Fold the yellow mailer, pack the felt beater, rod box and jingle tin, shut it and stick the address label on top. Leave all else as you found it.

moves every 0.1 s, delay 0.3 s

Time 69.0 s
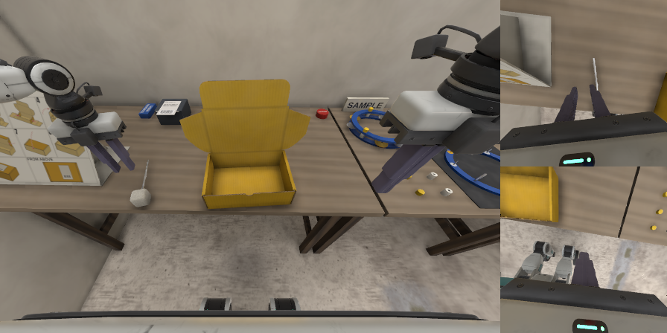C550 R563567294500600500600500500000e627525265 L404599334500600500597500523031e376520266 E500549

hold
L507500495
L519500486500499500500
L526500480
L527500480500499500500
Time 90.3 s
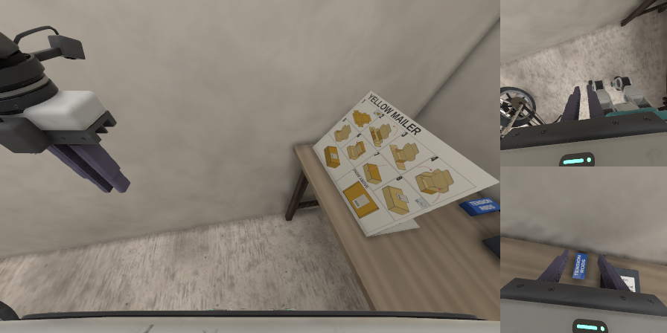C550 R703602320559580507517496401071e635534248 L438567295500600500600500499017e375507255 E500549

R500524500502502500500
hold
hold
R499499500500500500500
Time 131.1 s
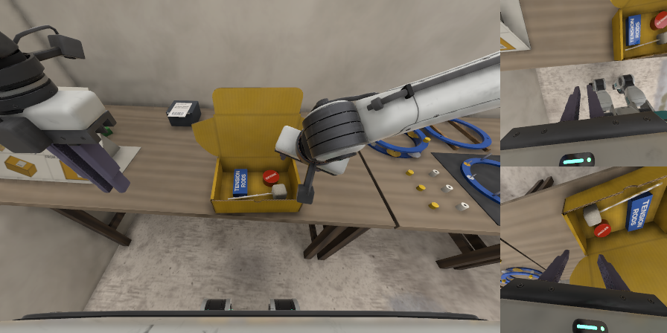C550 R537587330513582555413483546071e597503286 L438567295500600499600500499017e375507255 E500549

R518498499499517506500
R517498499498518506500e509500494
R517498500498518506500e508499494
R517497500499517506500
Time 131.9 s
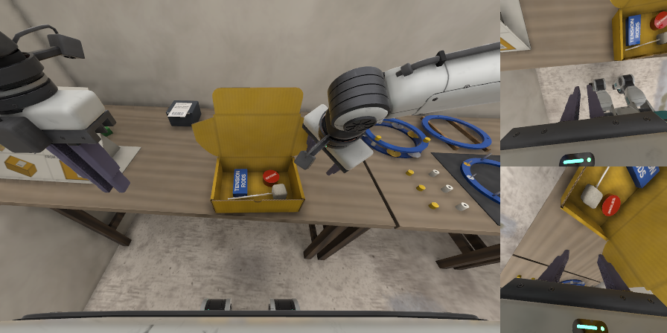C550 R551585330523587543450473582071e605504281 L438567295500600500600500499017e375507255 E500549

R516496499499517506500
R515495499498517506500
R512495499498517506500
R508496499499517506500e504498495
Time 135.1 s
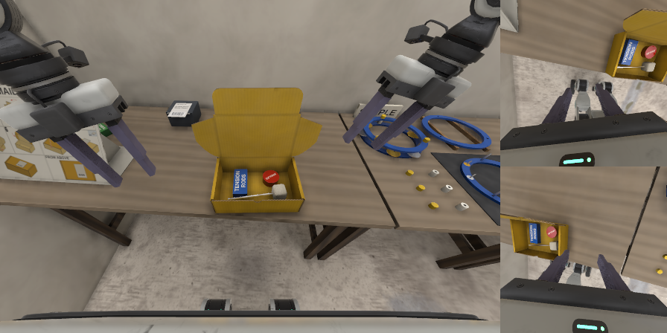C550 R570569330473596502596527490071e625513263 L441571305520598491592485536060e375511259 E500549

R497493505495516508500 L506505517495484492500
R497494506495515508500 L506505517495485492500
R497494505495515508500 L505505517495485492500e500503502
R497495505493515508500 L506505517495484493500
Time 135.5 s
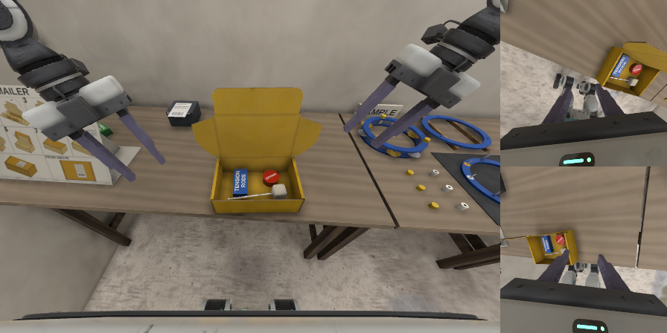C550 R569566332462592502586537465071e626513262 L444574313534593489578479559060e375514261 E500549

R497495506492514508500 L506503517496484493500
R497496506491513508500 L505503518495484492500
R496496506490513508500 L504502518495484492500
R496496507490513508500 L505502518495485492500
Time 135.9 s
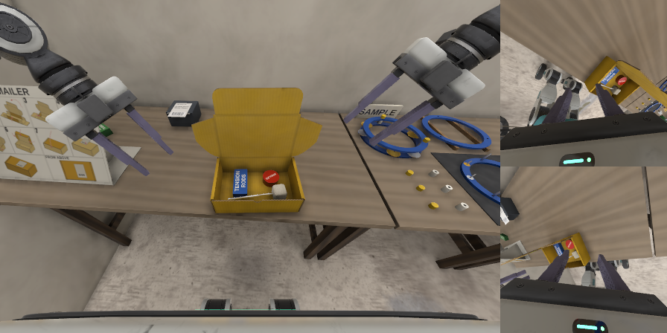C550 R567563334453588504573542445071e626514262 L446575319545589491562476575060e375515262 E500549

R496497507491513508500 L505500521494485492500
R496498507491513509500 L504499524493485492500
R497499507490513509500e499501502 L504497528492487492500
R497499507490512508500 L505494532490488491500
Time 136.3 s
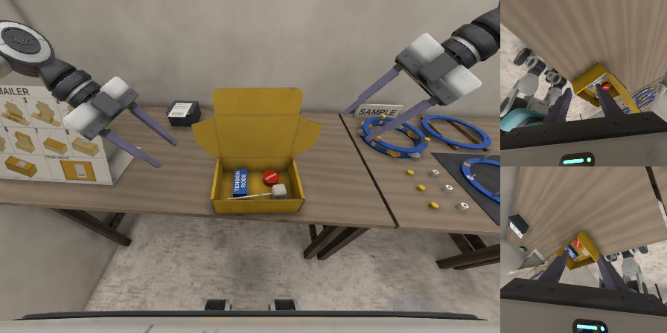C550 R566561337441581502552539424071e625516264 L449577328559581497536477590060e375519264 E500549

R495500508489511508500 L505491534489488491500e514510522
R495503507487511508500e498511509 L504490533490488492500e515513523
R495505507487510508500e498515509 L503491531491489492500e514514521
R495506507487509508500e498516509 L502491527492491493500e515512518
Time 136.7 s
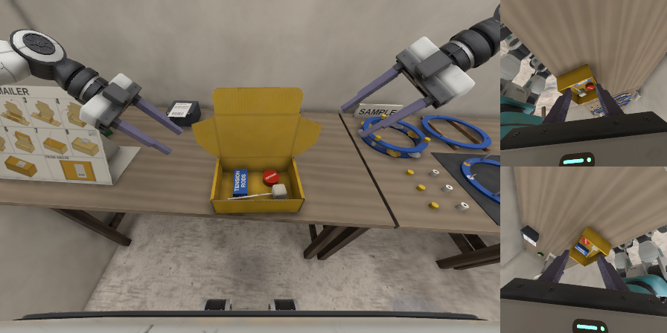C550 R564560340432573502532532411071e625517266 L451574341569572498515488598060e381521273 E500549

R494506507487509508500e497518509 L501495515495495496500e508508510
R495507507487510507500e498520509 L501499505499498499500
R496506506488509507500e498516507 L500500500
R496505505490507506500e498513505
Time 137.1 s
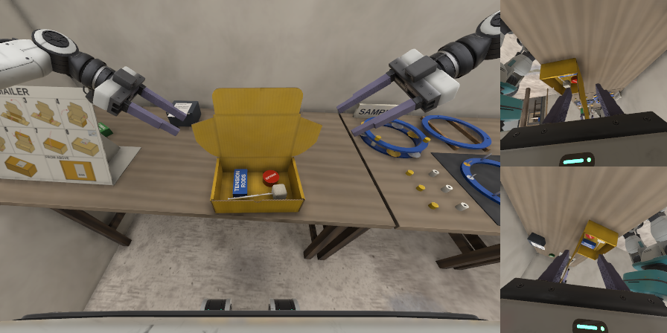C550 R562563343423564499514516402071e623524270 L452570354576564499500501600060e386526280 E500549

R497503503494505504500e500509502
hold
hold
hold
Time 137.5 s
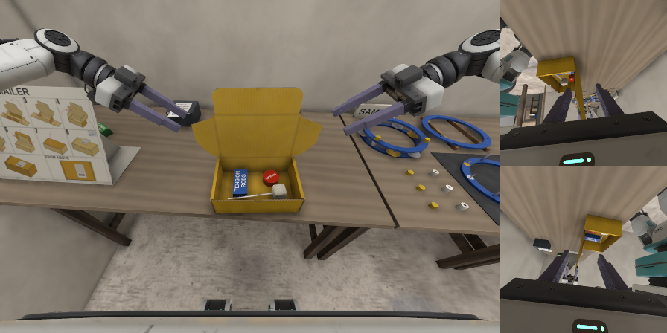C550 R560565346417556498502499400071e623530272 L452570354577564500499501600060e386526280 E500549

hold
hold
L499500500
hold
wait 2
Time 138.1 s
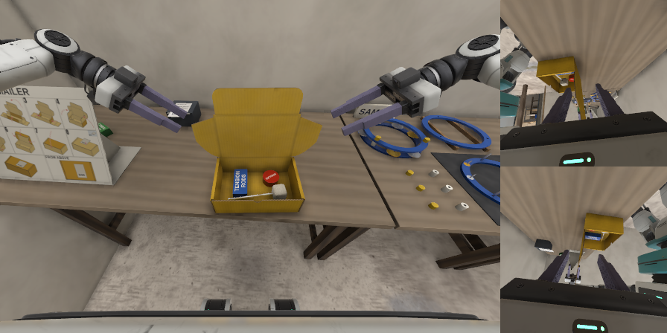C550 R560565346417556499501499400071e623530272 L452571354577564500499501600060e386526280 E500549

R485504500e499506502
R470508500501499500500e497509505
R463511500 L500500501
R461510499501500500500
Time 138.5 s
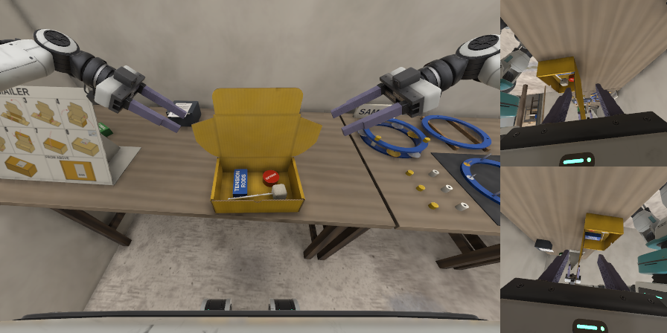C550 R559566346417556499500499400071e623530272 L452571354577564500499501600060e386526280 E500549

R460511499
R460511500501500500460
R463510500501500500460
R469508499501500500460e492499508 L502501501
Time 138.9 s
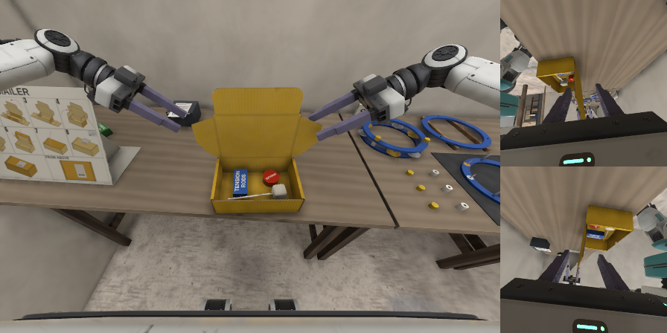C550 R543570346417556499501500400071e621533274 L452571354577564500499501600060e386526280 E500549

R483504500 L514506505501500500500
R495501502 L526512510e510513511
R500500502500500501460 L531515513502499500500e512515514
R501501501500500500469 L527514510e509511508
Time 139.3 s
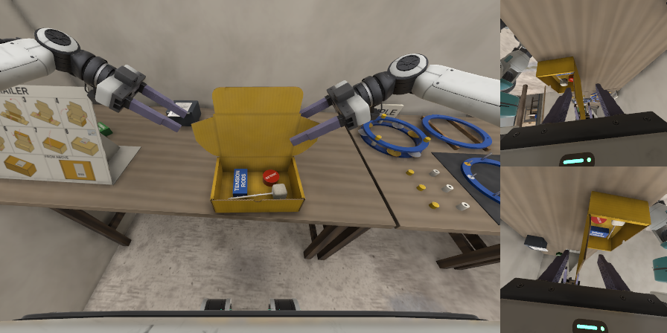C550 R528573345417556499502501400061e618533279 L453570355577564500499501600060e386526280 E500549

L517510492501500499500
L507504476501500497500
L507502467501499495500
L514502467500500494500
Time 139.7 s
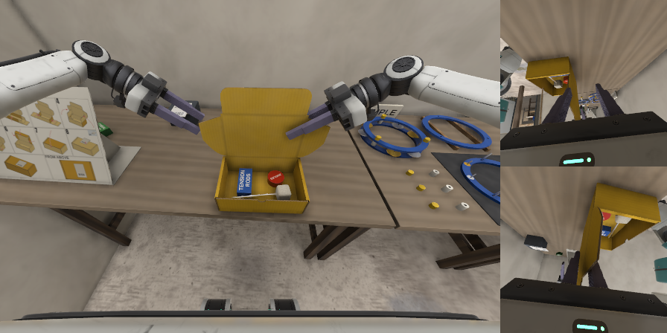C550 R528574346417556500501501400004e617533279 L465576357577564502499499600060e390532284 E500549

L524502473500500494500
L531501481500500493494
L532502490500500494500e502503503
L530503497500500496485
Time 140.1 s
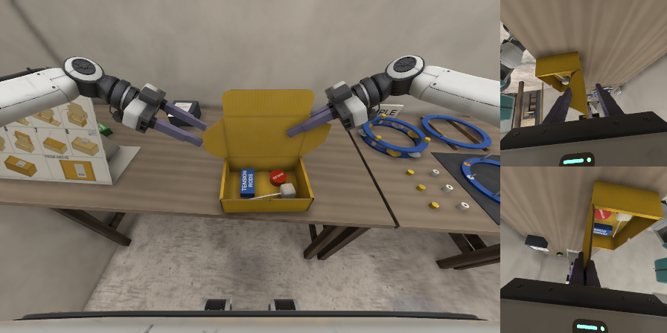C550 R528574346417556500501502400002e617533279 L469577345581558502499498600060e382534277 E500549

L527504500
L525504501500499498477
L525503503
L526503504500500498484
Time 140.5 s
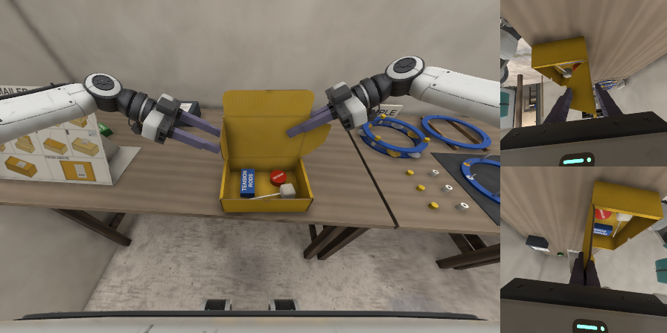C550 R528574346417556500501502400002e617533279 L483579341585552502499499600046e383537278 E500549

L524502507501500498500
L524502504500501498481
L515501505500500497500
R496499500500501500522 L509501502
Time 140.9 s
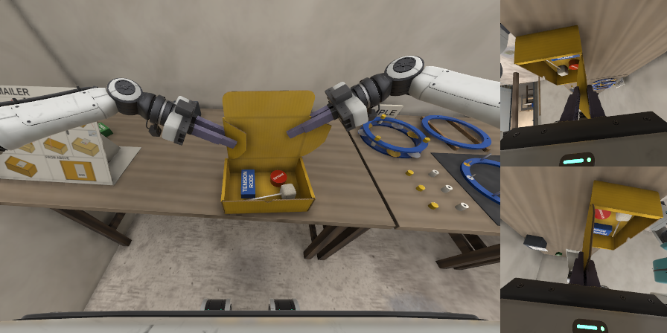C550 R528574346417556499502502400002e617534279 L492579343587550503498498600019e387538281 E500549

R493500500 L507501501500500498500
L506501501
hold
hold
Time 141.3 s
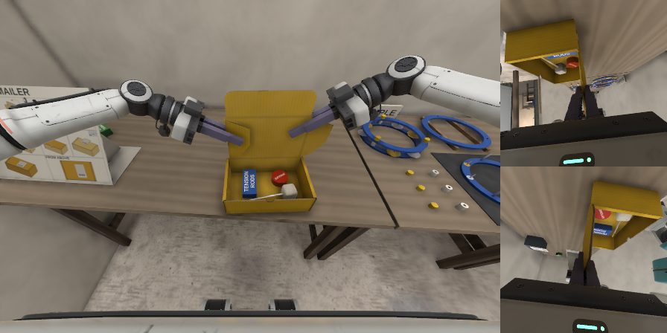C550 R529575346417556499502501400002e617534279 L495580344588548502499498600008e390540285 E500549

hold
hold
hold
R503498500
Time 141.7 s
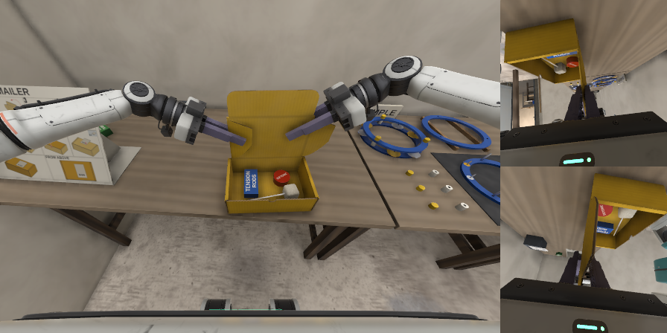C550 R527574346417556499502501400024e617533279 L497580345588547502499498600008e391541285 E500549

R517491500
R531482501500500499500
R541477501500500498500
R543478503500500497475
R538488514500500494500
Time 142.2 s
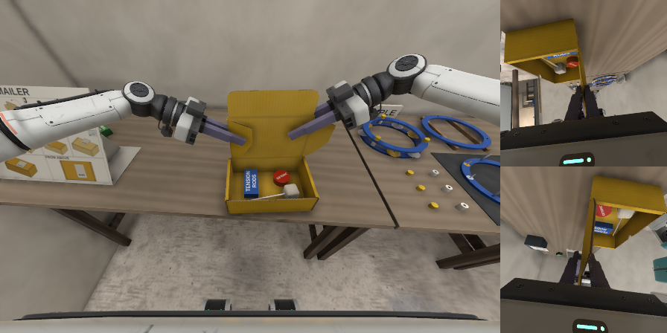C550 R532572346417556500501501400024e619532277 L497580344588547502499498600008e391541285 E500549

R528502524500500492500
R505518518500500493500
R488530506500500494500
R488535484
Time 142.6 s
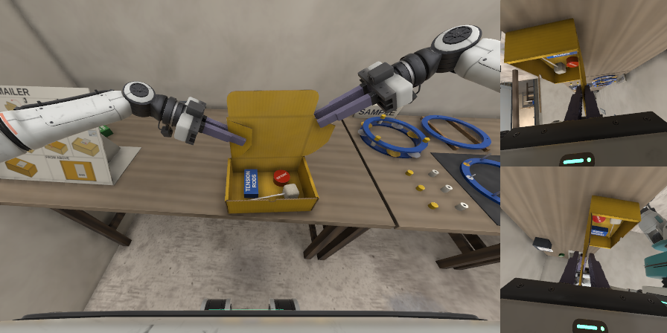C550 R548564349420561500501502400021e620530276 L497580345588547502499498600008e391541285 E500549

R488537466498500496500e522507476
R481533459e522503473
R472529456
R462527460 L505499505
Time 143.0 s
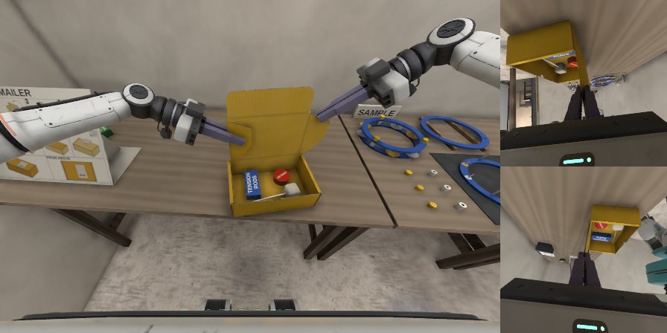C549 R549567350424565503500504400003e621530275 L496580344588547502499498600008e390541285 E500549

R455524470
R460522479
R501501503500500500500 L503501500500501500500
hold
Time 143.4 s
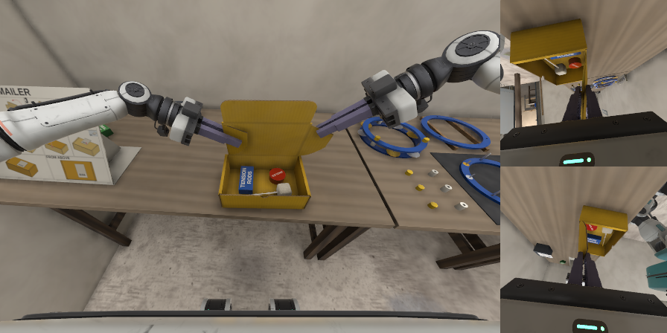C549 R544569338426567508495507400007e627529266 L493581345587549503500495600014e389541284 E500549

hold
L498504506498495500500
hold
L499504506499495500516
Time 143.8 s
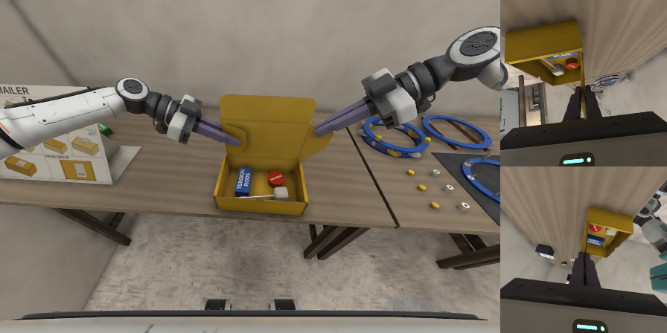C550 R544568339427567512493510401002e628529265 L493580344587549499504494600011e390540284 E500549

hold
hold
hold
hold
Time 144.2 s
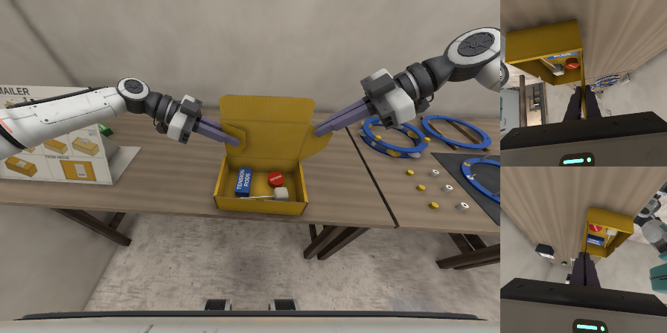C550 R544568339427567512493510401002e628529265 L493580344587549499505494600010e390540285 E500549

hold
hold
hold
L505498498502502499500
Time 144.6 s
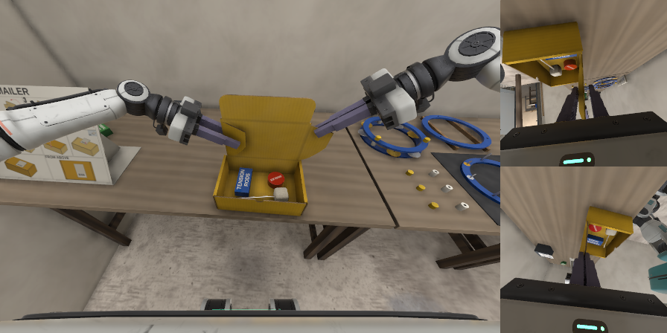C550 R544568339427567511494510401002e628529265 L493581345587549502501495600027e389541284 E500549

L511497496504505499500
L515497495505506499500
L515498497504505499500
L516500498502503498500
L515500500501501498474
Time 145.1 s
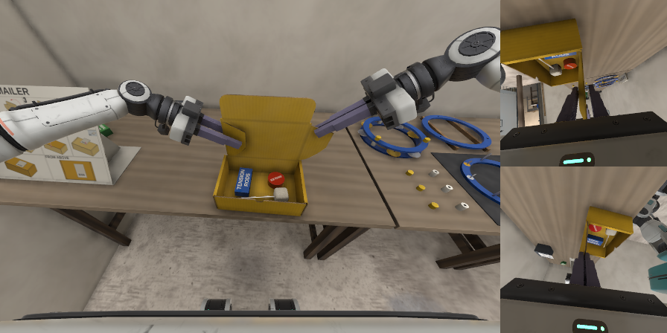C550 R544568339427567511494510401002e628529264 L496580344587548500505491599027e391541285 E500549

L510500501500500499500
L504500502
hold
R498505496497498501528
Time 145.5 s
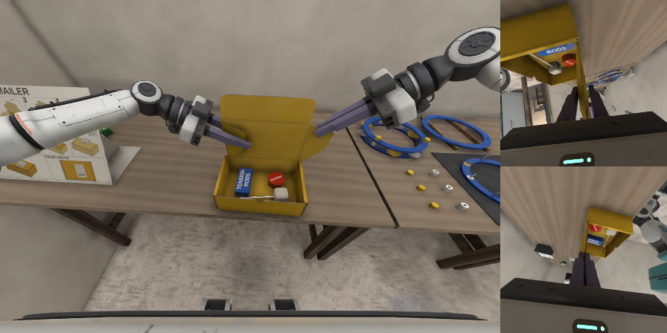C550 R544568339427567511494510401002e628529265 L502580343588547498509488599027e394543287 E500549

hold
hold
R498503498
hold
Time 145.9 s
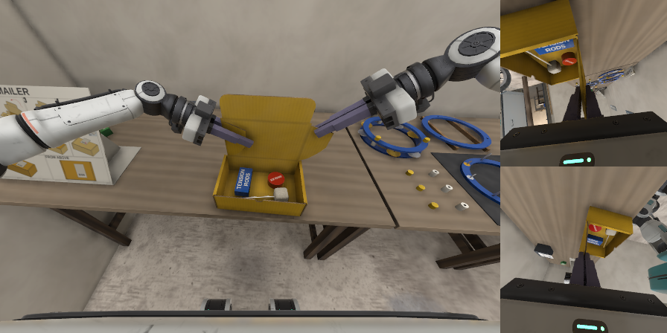C550 R544568339427567511494510401002e628529265 L503580343588547496510489599011e395543288 E500549

hold
hold
hold
hold
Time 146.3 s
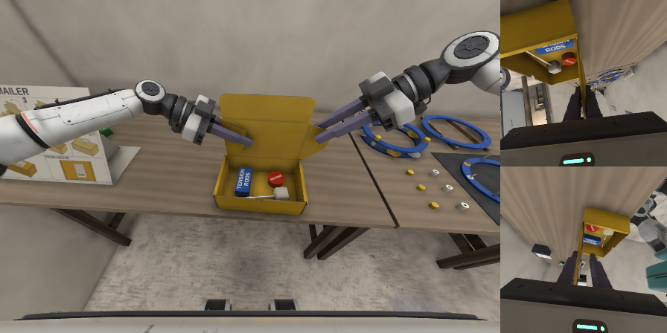C550 R544569337426567508496507400030e627529265 L502580343588547497509489599011e395543288 E500549

hold
R509493500502502500500
R519485499504504501500
R524480498504504501500
R524481497502502501500 L499500501
R522482498 L495500501501498500500
